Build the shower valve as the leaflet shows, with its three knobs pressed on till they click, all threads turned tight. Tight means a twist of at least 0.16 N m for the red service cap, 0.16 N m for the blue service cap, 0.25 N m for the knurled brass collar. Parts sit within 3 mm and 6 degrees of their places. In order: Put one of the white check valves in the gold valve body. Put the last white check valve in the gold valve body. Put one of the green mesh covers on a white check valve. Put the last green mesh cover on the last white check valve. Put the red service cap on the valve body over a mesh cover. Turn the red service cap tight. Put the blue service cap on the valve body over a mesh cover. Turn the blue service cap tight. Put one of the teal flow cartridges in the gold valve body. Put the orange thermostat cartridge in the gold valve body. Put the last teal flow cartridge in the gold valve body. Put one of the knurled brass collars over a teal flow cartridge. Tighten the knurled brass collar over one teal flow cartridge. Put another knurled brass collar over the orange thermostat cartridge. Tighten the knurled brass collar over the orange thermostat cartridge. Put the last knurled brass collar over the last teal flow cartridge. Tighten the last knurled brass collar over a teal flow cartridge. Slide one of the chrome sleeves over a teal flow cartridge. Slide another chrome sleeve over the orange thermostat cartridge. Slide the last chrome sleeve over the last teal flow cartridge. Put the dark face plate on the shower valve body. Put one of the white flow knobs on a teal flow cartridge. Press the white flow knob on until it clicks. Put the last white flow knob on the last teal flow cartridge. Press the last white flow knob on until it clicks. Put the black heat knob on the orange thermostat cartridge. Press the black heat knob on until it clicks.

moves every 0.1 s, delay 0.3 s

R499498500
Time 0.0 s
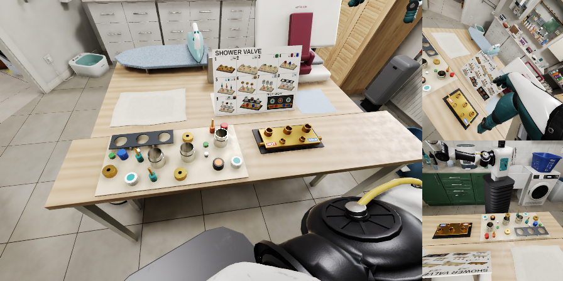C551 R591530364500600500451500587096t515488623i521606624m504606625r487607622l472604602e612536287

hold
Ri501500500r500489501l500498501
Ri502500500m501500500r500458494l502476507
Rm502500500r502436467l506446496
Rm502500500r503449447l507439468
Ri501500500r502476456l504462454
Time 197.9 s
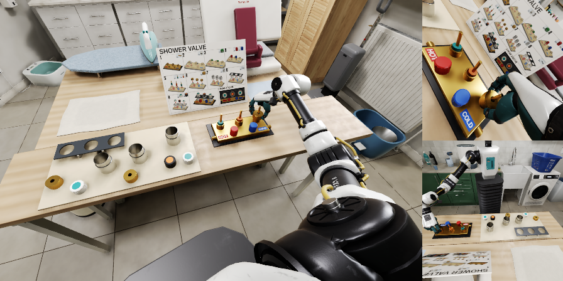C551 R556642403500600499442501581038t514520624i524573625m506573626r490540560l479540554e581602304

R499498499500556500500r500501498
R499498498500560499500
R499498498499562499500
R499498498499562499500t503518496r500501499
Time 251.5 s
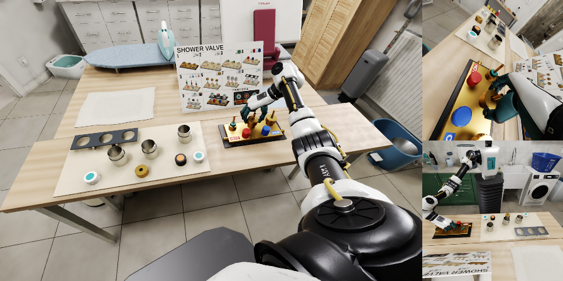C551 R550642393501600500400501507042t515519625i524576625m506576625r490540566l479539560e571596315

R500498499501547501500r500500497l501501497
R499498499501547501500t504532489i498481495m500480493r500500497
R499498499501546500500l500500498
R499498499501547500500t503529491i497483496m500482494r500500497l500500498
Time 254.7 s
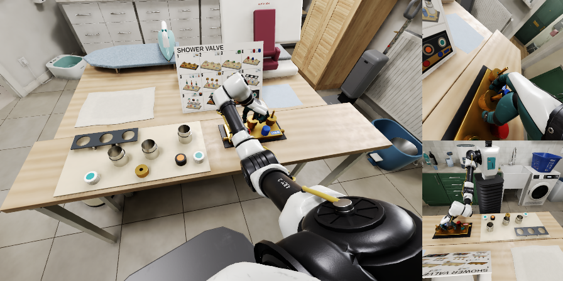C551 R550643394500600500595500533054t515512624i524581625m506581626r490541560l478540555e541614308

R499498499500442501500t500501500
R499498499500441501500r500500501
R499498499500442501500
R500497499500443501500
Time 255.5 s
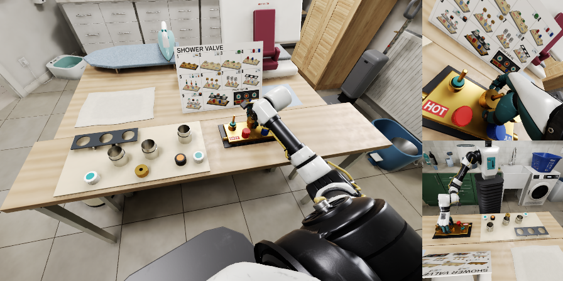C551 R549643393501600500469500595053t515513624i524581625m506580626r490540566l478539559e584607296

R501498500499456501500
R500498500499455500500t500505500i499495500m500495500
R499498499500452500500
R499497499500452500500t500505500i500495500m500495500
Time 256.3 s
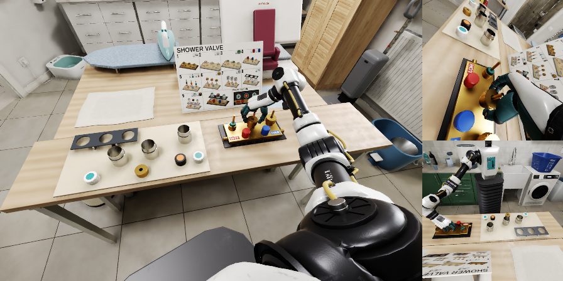C551 R549643393500600500400500506043t515518624i524576625m506576626r490540566l478539559e570596316

Rt502528492i499485497m499484495r500500497l501500497
R500498499500507499500t503534489i498483496m500482494
R500498499500524499500m500483494r500500497
R501498499501539499500t503535488i498482496m500481494r500500497l501501498
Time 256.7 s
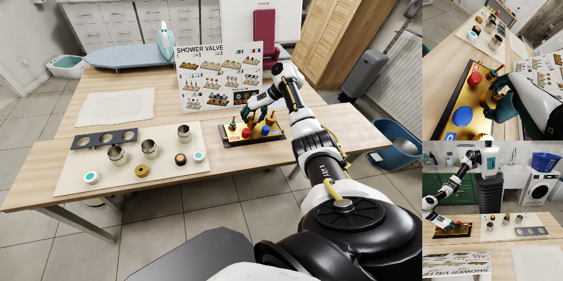C551 R549643393500600500400500502039t515521624i524574625m506575626r491540564l479539558e569596317

R501498498501546500500t503533488m499482494l501501498
R500498499501546501500t503530490i498484496m499483494r499500497l500501498
R500498499501546501500t502524493i498487497m500485496l500500498
R499498499501546500500t502521495i498488498m500487497r500501497l500500498
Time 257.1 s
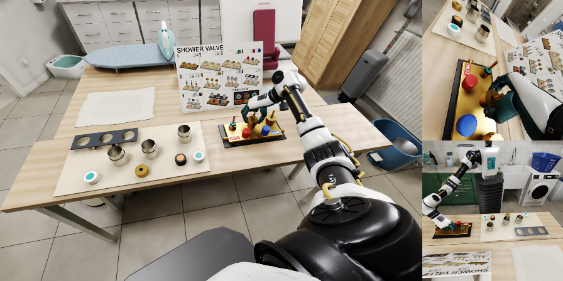C551 R550643393501600500410501543038t515522624i524574625m506575625r491540561l479540555e581599307

R499498499500545500500t501518496i498490498m500489497l500500498
R500498499500548500500t500517496r500501498l500501498
R500498499500552500500t500513498i499493499m500491498r499501499
R500498499500556499500t500514497i499492499r499501499l500501499
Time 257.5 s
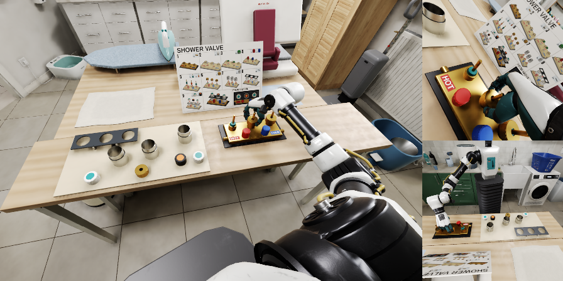C551 R549643393500600500450500587038t516521624i524574625m506574626r490541558l479540552e587603297

R501498499500559499500t500517496i499491498m500490497r500502499
R501498499500560499500t501521495i499489498m500488497
R501498499500559499500t501524494i498488498m500487496
R501498499500559499500t501521495i498489498m500488497
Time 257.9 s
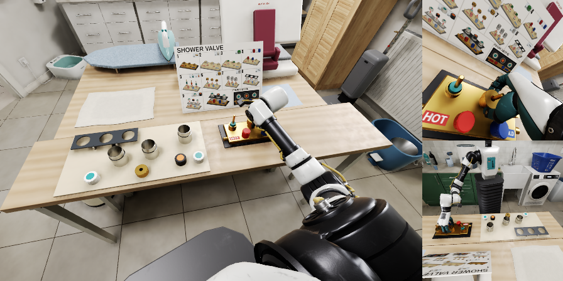C551 R549643393499600500519501598039t516521624i524574625m506574626r490542556l478541551e571616296

R501498499500558499500t500520495i498490498m500489497
R501498498500559499500t500519495i498491498m500490497
R501498498500559499500
R501498498500556499500t500519496
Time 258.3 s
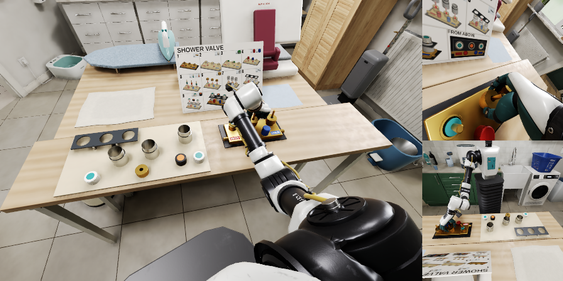C551 R550643394499600500583501556039t516520624i524573625m507574626r490543556l478541551e547618304

R501498498500551499500t501521495
R501498498500545499500t501517497i499493499m499492498
R500498497500529500500t501506499i500498499m500497499
R500498497500511500500t500499500i500501500m500501500
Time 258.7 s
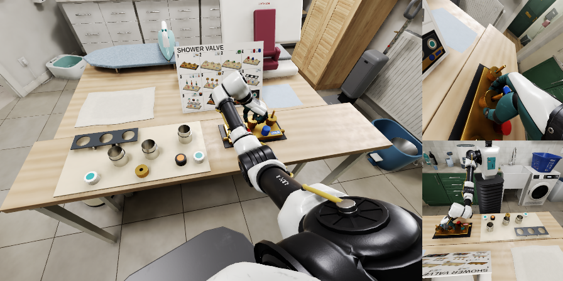C551 R550643393500600500599500485039t515520624i524573625m507573625r490543556l478541551e533605317

R500498497500487500500t500497500i500503500m501503500
R500498498500469500500t500495500i500505500m500505500
R500498498500456500500t500495500i500507500m500506500r500498504l500500503
R500498499500449500500i500504500r500499504l500499503
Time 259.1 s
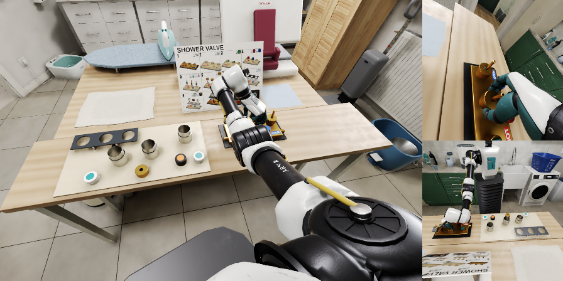C551 R550643393500600500594500466043t516517624i524574625m507575626r490543556l478541551e530599321

R500498499500444500500t500499500r500498507l501498506
R500499499500443500500l500499503
R500498499500442500500r500500503l500500503
R500498499500442500500r500500502l500500502
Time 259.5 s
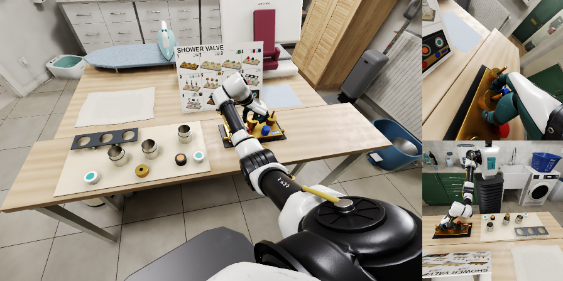C551 R550643393500600500595500530053t515513624i524580625m507581626r490541560l478540555e540614309

R500498499500442500500r500500502
R499498499500441500500
R499498499500442501500r500500502l500500501
R499498499500441501500
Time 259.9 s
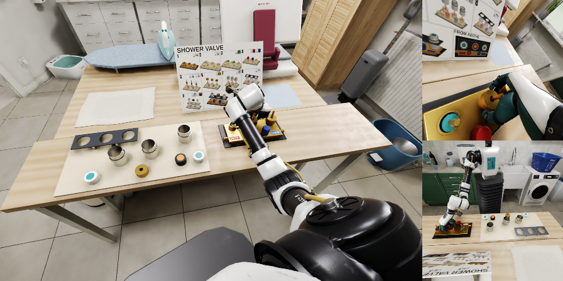C551 R550643394501600499547500588053t515513624i524580625m507581626r490541564l478540558e560619298

R500498499500443501500
R500497499500449501500
R500497499500454501500l501499501
R500497500499455501500
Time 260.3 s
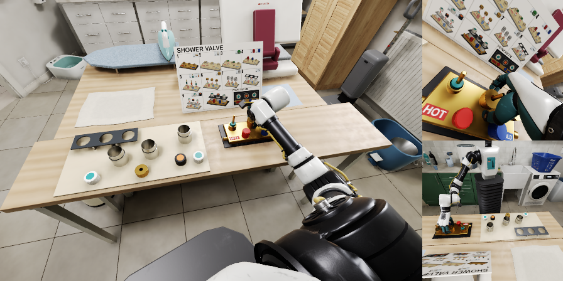C551 R549643393502600500472500596053t515513624i524580625m507581626r490541566l478540559e583608296

R501498500499455501500
R500498501499455501500t500505500i500495500m500494500
R500498500500454501500
R499497499500453500500t500505500i500495500
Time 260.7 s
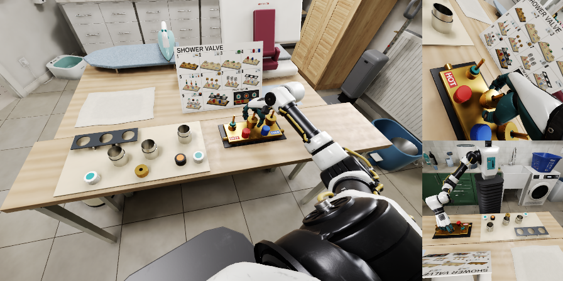C551 R549643393501600500422501562053t515513624i524580625m507581626r490541566l479539560e585600302

R499497498500464500500t500504500i500501500m500499500
Rt500504500i500501500
R501498498500507500500t500501500i500499500m500498499
R501498498501530499500t500515497i499491499m499492498r500500498l500501498
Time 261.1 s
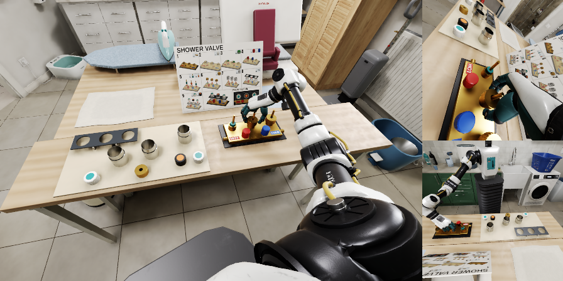C551 R549643393500600500400500509043t516518625i524576625m507576626r490541566l479539560e571596315

R501498498500544499500t502528492i498485497m499485495r500500497l500500497
R500498497501547500500t503534489i498482496m499482494l501500497
R499498498501546501500t504532490m500481494r500500497l501500497
R499498498501545501500t504533489i498481496m500480494r500500497
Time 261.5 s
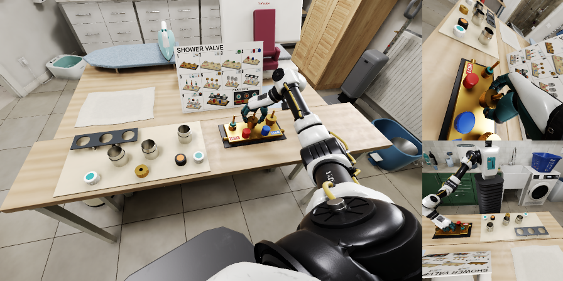C551 R550643393501600500407501536039t514521624i524576625m506575625r490541565l479539558e579599308

R499498499501546500500t505532489l500500498
R499498499501547500500m499481494r499500497l500500498
R499498499501552500500t505529490i498483496m499483494l500500498
R499498499500556500500t504527492i498485497m499485495r500500497l500501498
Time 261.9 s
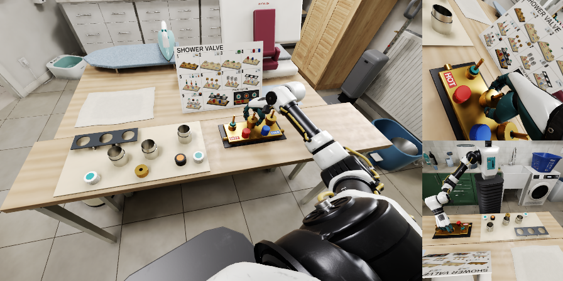C551 R549643393500600500443500582038t514522624i524575625m507574625r491540561l479539555e587602298

R499498499500558500500t503523494i498487498m499486496r500501497l500501498
R499498499500559499500t502522494m500487496
R500498499501560499500t502521495i499488498m500488497l500501499
R500498499500560499500t501520495i499489498m500489497r500501499l500501499
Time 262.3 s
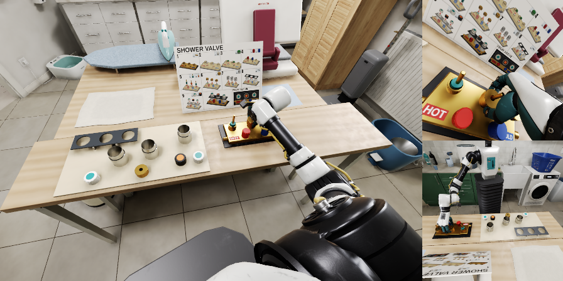C551 R549643393499600499510501599039t516521624i524575625m506574625r490541558l479540553e574614295

R500498499500560499500t501519496m500490497
R500498499500559499500i499490498r500501499l500501499
R500498499500559499500t501522495r499501499
R500498499500557499500t501524494i499489498m499489497
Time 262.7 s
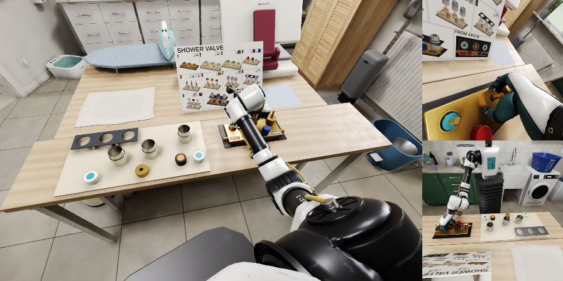C551 R550643393499600500578501563039t516520624i524574625m506573625r490542557l478541551e550618302

R500498499500552499500t502526493
R500498499500548499500r500501500
R500497498500537499500t502513498i499494499m500494498
R501498498500521500500t501500500i500500499m501500500r500499500
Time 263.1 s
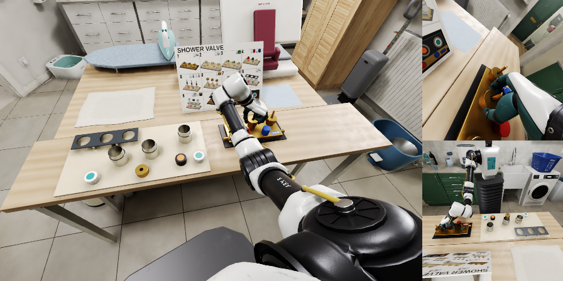C551 R550643393500600500600500493039t514520624i524573625m506573625r489542556l478542551e534607316

R501498498500498500500t501497500i500502500m501502500r500499500
R501498498500476500500t501496500i500504500m500504500
R500498498500462500500t501495500i500507501m500507500r500499502l500499501
R500499498500452500500i500505500m500505500l501498505
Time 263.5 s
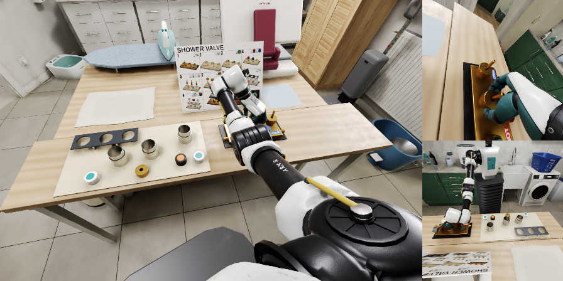C551 R550643393500600500593500462042t514517624i524574625m507574626r490542556l478542551e530597322

R499498499500447500500t500498500r500499506l500499504
R499499499500443500500l501498504
R500498499500442500500l501499504
R500498499500442500500r500500502l501499504
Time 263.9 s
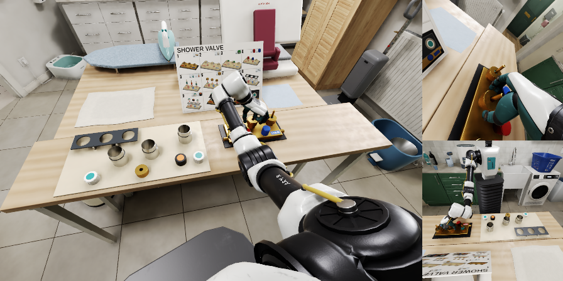C551 R550643393500600500598500520053t515513624i524580625m507580626r490541559l478540554e538612310

R500498499500442500500t500501500r500500502
R499498499500442501500r500500502l500500502
R499498499500441501500r500500502
R499498499500442501500r500500502
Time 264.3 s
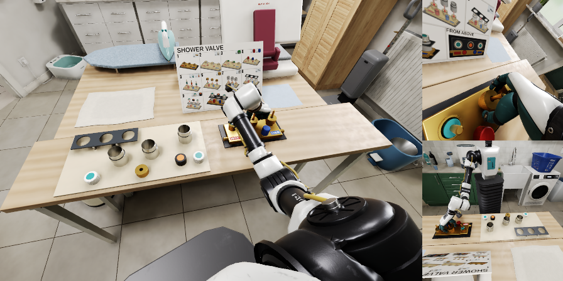C551 R550643394501600500557500582053t515513624i524580625m507580626r490541563l479539558e557619299

R500498499500443501500
R500497499500446501500
R500497499500451501500
R500497500500454501500
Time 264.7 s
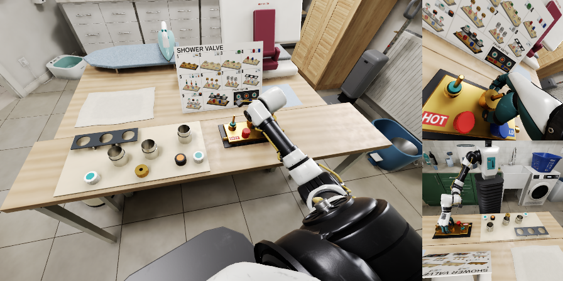C551 R549643393501600500482500598052t515513624i524580625m507580626r490541566l478539560e581610295

R500498500499456501500
R501498500499456501500t500501500i500499500m500498500
R500498500500454500500t500505500i500495500m500494500
R500498500500451500500
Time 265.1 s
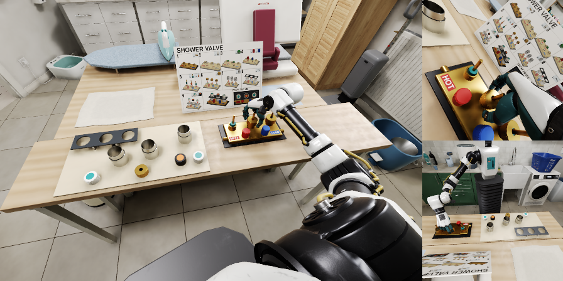C551 R549643393501600500428501569052t515513624i524580625m507580626r490541566l478539560e586601301

R498498499500457500500t500505500i500495500m500498500
R498497498500473501500t500504500i499500500m500501500
Rt500504500
Rt500510498i499495499m500494498r500500499
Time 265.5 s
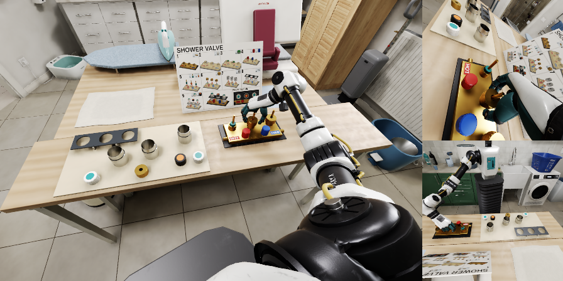C551 R549643394500600500401500515044t515518624i524576625m507576626r490541566l478539560e573597314

Rt501522494i499487498m499487496r500500497l501500497
R499498498500502499500t503533489i499481496m499481494
R500498499500516499500t503533489r500500497
R500498499500533499500t503534489i498482496m500482495r500500497l501501497
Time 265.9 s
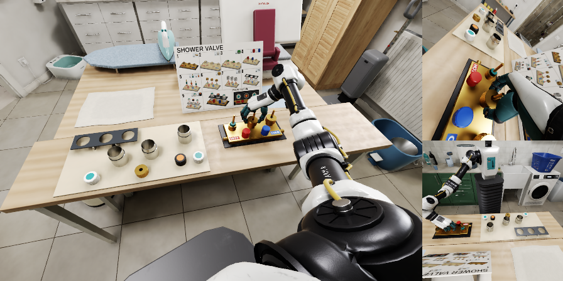C551 R549643393500600500400500506040t515521624i523575625m506576625r490541565l479539559e570596316

R501498498501545500500
R500498498501547500500t503533489i498483496r500500497
R500498499501546500500t502528491i498486497m499485495r500501497l500500498
R500498499500545500500t502523494i498488498m499486496l500500498
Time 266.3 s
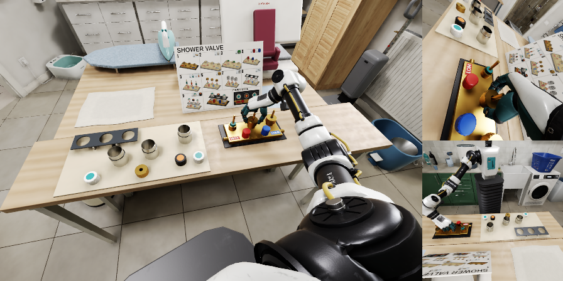C551 R550643393501600500408501540038t515521624i524574625m507574625r490540561l479540555e580599307

R500498499501545500500t502520495i498489498m499488497r500501497l500500498
R500498499500547500500t501518496i499490498m500489497l500501498
R500498499500552500500t501517496i499491498m500490497
R500498499500556500500t501518496i499490498r499501499
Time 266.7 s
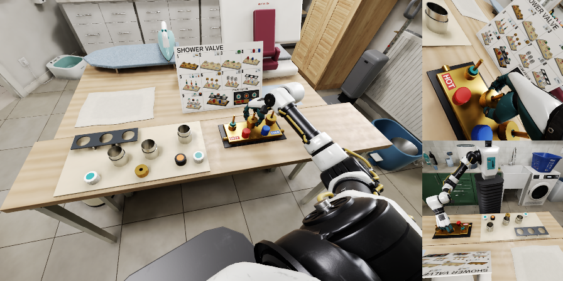C551 R549643393500600500447500585039t516521624i524574625m506575625r490541558l479540553e587603297

R500498499501559499500t501522495i498489498m499488497l500501499
R500498499500559499500t502528492i498486497m499485496r500501499
R501498499500558499500t502530491i498485497m499484495
R501498499500558499500m500485495
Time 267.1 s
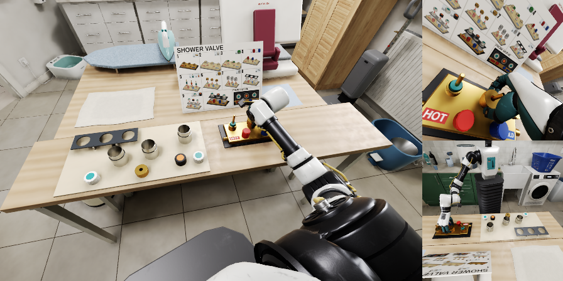C551 R549643393499600500516500599039t516520624i524574625m506574625r490542556l478541551e572615295

R501498499500559499500t502528492
R501498499500558499500t501527492i498487497m500487496
R501498498500559499500t501525493i498488497m500488496
R501498498500557499500t501523494i498490498m500489497
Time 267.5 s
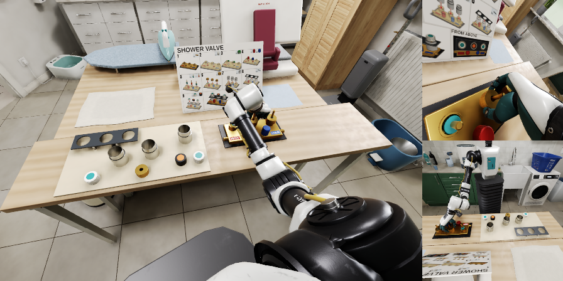C551 R550643394499600500580501560038t516520624i524573625m506574625r490543556l478542551e548618303

R501498498500552499500t501522494i499490498m500490497
R501498498500547500500t501520495i499491498m499491497
R500498497500533500500t501509498i500496499m500496499
R500498497500517500500t501500500i500501500m500501500
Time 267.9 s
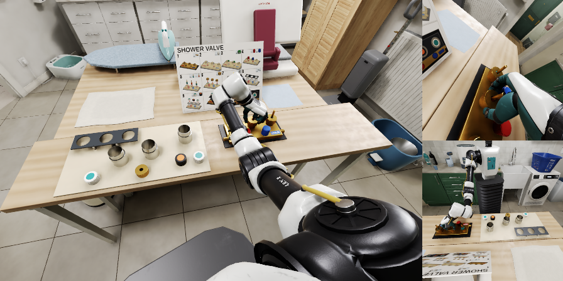C551 R550643393500600500599500489039t515520624i524573625m507574625r490543556l478542551e533606316

R500498498500493500500t501498500i500503500m500503500
R500498498500474500500t500496500i499505500m500505500
R500498498500460500500t500494500i500508500m500507500r500498502l500499501
R500498498500452500500t499495500i500504500m500504500r500498506l501498505
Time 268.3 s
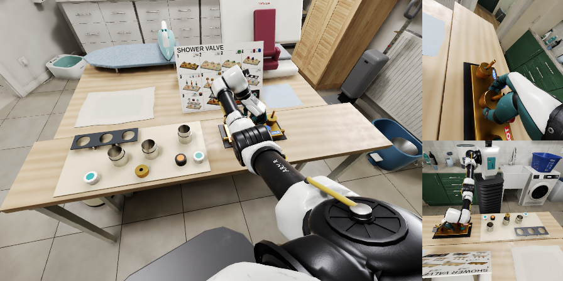C551 R550643393500600500593500464043t516517624i524574625m507575625r490543556l478542551e530598321

R500498499500447500500t499498500i500502500r500499505l500498504
R500499499500444500500r500499503l500500504
R500498499501442500500t500501500r500500502l500499504
R500498499501442500500t500501500r500500502l501499504
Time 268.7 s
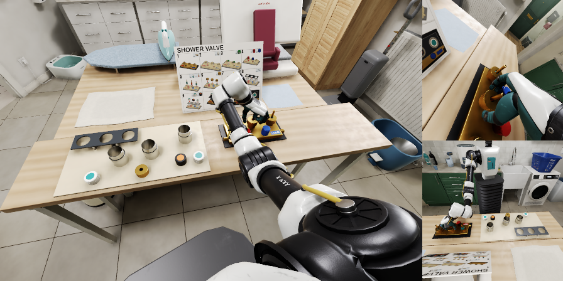C551 R550643393500600500597500522054t515512624i524580625m507581625r490541560l478540554e539613310

R500498498500442500500r500500502
R499498499500442500500r500500502
R499498499500442500500r500500502l500500501
R499498499500443501500r500500502
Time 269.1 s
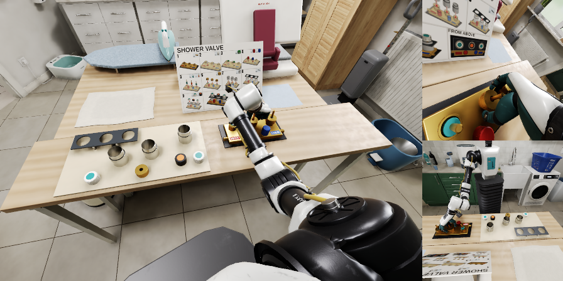C551 R550643394501600500555500584053t515513624i524580625m507581625r490540563l479539559e558619299

R500498499499443501500r500500502
R500498499500447501500
R500497500500452501500
R500498500500455501500
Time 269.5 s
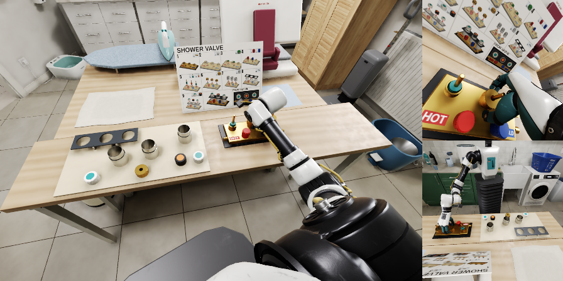C551 R549643393501600500480501598053t515513624i524580625m507581625r490540565l479539560e581610295

R501497501499455501500
R501498500499454501500t500505500i500495500m500495500
R500497500500452501500
R499498499500452500500t500505500i500495500m500495500
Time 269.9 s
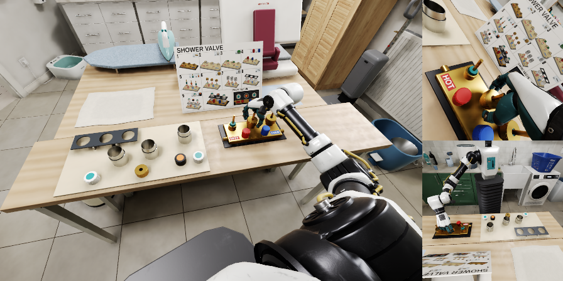C551 R549644393501600500427501568053t515513624i524580625m507581625r490540566l479539560e586601301

R498498498500463500500t500504500i500501500m499500500
Rt500504500i500501500m500501500
R501498498500507500500t500501500i500499500m500499500
R502497498500531499500t501514497i499492499m500491498r500500498l500500499
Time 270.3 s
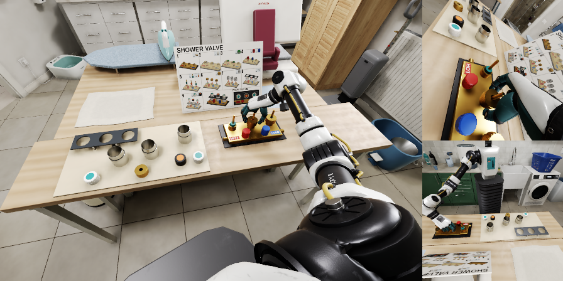C551 R549643393500600500401500515044t515518624i524577625m506576625r490540566l479539560e573597313

R501498498500545500500t502527493i499485498m500485496r500500497l501500497
R499498498501548500500t503533489i498481496m499482494
R499497498501547500500r500500497l501501497
R499497499501547500500t504533489i498481496m499481494r500500497l501501497
